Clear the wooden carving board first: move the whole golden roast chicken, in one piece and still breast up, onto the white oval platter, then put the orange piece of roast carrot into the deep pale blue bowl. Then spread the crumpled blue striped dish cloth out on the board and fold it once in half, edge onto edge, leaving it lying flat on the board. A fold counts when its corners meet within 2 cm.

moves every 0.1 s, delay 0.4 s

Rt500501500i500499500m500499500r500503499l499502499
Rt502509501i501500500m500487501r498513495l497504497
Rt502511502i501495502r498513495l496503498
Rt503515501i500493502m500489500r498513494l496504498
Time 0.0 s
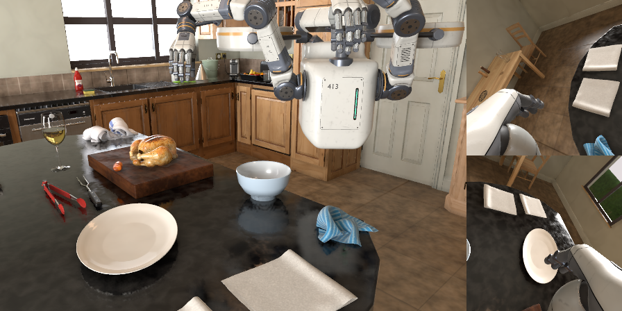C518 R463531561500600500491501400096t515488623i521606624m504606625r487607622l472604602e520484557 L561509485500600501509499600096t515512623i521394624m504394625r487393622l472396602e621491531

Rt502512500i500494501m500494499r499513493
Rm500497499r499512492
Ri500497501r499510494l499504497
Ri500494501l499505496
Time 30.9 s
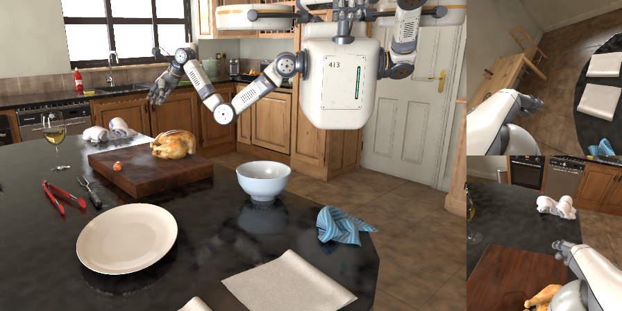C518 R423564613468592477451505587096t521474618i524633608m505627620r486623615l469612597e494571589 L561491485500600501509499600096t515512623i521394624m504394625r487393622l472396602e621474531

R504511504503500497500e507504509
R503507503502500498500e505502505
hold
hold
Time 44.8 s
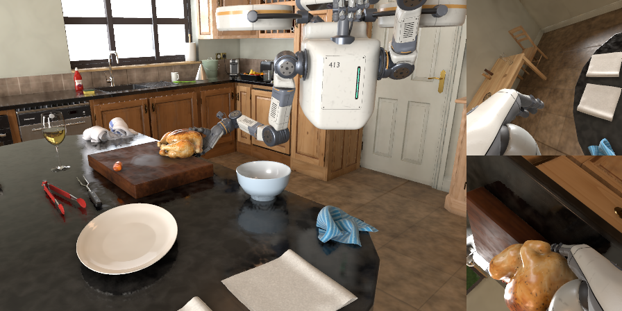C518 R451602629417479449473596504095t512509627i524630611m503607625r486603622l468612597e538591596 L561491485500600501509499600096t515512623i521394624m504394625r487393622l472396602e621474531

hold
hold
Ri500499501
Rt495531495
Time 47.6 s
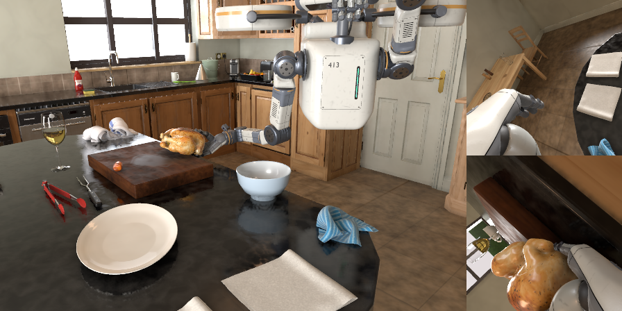C518 R455601631429446455445583488092t509513626i524630611m503611623r484607621l468612597e540590599 L561491485500600501509499600096t515512623i521394624m504394625r487393622l472396602e621474531

Rt501525497i497497502
Rm502480503
Rt500527497i498500500
Rt500527496i499505496
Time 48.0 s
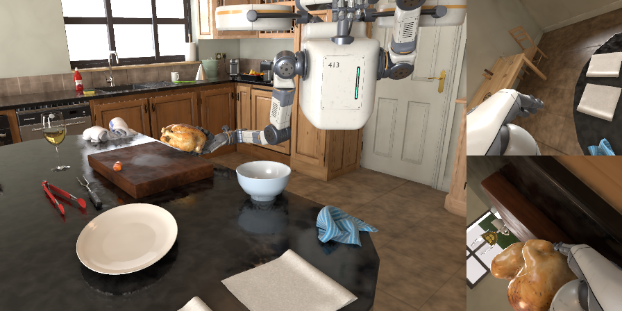C518 R455599631431443456442581487092t509513626i524628612m503611624r483607621l468612597e540590600 L561491485500600501509499600096t515512623i521394624m504394625r487393622l472396602e621474531

Rt500528496m503482502r501482503
Rt499527496i501505496
Rt499525496i502504496
Rt498524496i503503498m503480503
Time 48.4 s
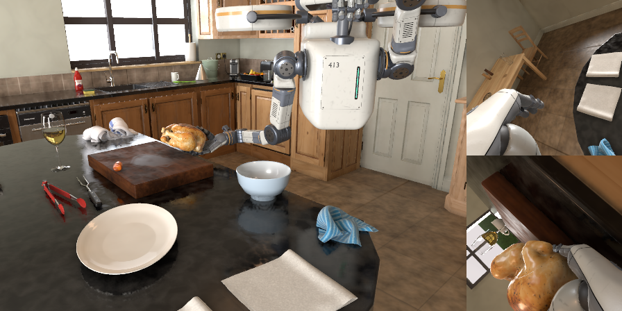C518 R455599632431443456442581487092t510513627i523630611m502610624r483606621l468612597e540590600 L561491485500600501509499600096t515512623i521394624m504394625r487393622l472396602e621474531

R500492497i501498502
R499484492i500496503e507502494
R499476487i499494505
R498472482
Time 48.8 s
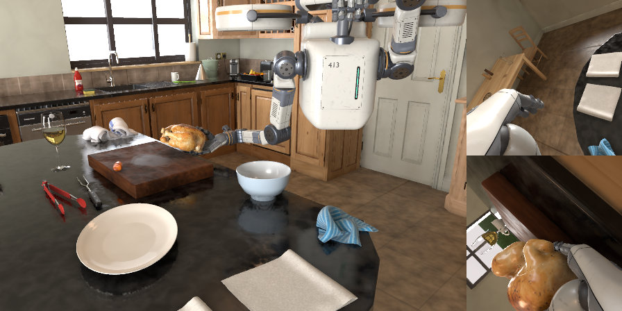C518 R455599632431443456442581487093t511514627i524634608m502612624r483607621l468612597e540590600 L561491485500600501509499600096t515512623i521394624m504394625r487393622l472396602e621474531

R496474476e501505478
R492480467498499502500t497524496i499497502r501480503e497505471
R489486459i498499501e495504466
R487491455499499502500i498500500e493503462
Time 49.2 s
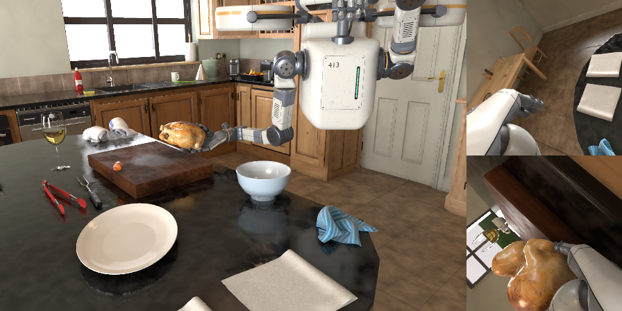C518 R455593628430443456442581487091t511514626i525629611m502612624r483607621l468612597e544591596 L561491485500600501509499600096t515512623i521394624m504394625r487393622l472396602e621474531

R486494453i498500500e493501462
R486494453500499502500i499501499e495498464
R487494453499498501500i500501499r502480503e494496464
R487495453t497524496i502501499e492493462
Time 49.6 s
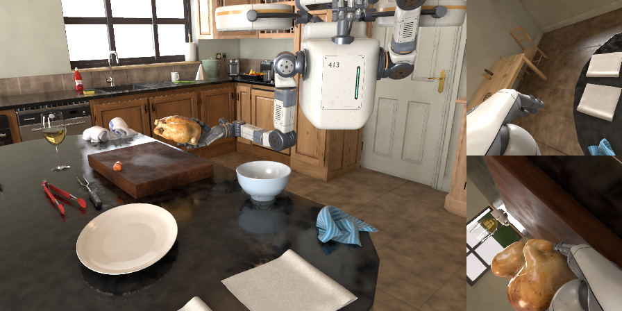C518 R450587610431443456442580486091t510514626i523629611m502612624r482607621l468612597e542593581 L561491485500600501509499600096t515512623i521394624m504394625r487393622l472396602e621474531

R487495453499499502500i502499501e494491463
R488494452i501498502e496490465
R490495452499498501500e494486463
R491496452499496501500i499497502e494485467
